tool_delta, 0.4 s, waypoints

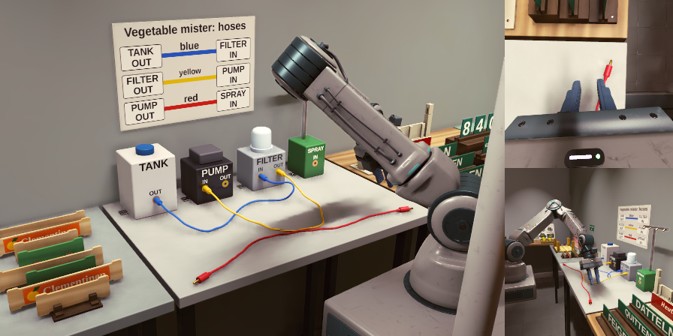R 362 551 1311, 39 87 32, 63 0 -78, 26. Camera 1490, 1 37 93, 100 -1 0

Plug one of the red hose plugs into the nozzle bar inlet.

R508538534482500532500
